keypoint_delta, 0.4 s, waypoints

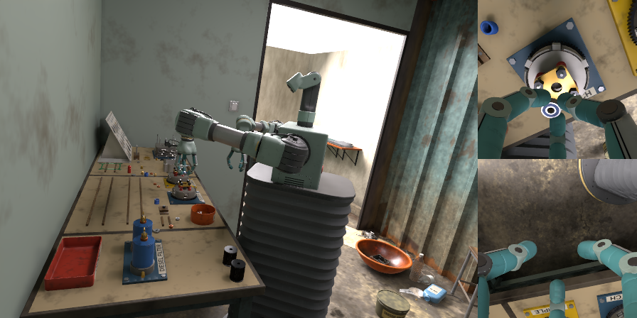R 48 422 1518, -1 100 0, -44 0 -90, 50, tips 0 -33 147, 28 16 147, -28 16 147. L -203 415 1307, 0 100 0, -32 0 95, 14, tips 0 9 146, 15 -8 146, -17 -9 146. Base. Camera 550, 3 24 97, 99 -13 0

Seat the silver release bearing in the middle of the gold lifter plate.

R500500499501499505498500496t500500500i500500500m500500500 L504530506504500488496500512t500499499i487501494m514502494 B500500500
